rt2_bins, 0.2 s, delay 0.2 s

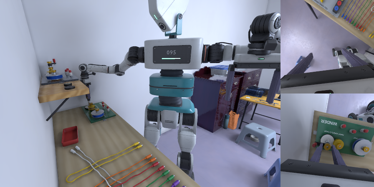R -26 -724 119, 0 0 -100, 60 80 0, 38. L 350 311 319, 0 0 -100, 0 -100 0, 128. Base. Camera 935 51 515, -91 -27 -32, -28 96 -3

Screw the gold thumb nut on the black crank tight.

0 128 128 128 128 128 177 179 128 128 128 128 128 128 0 128 128 128
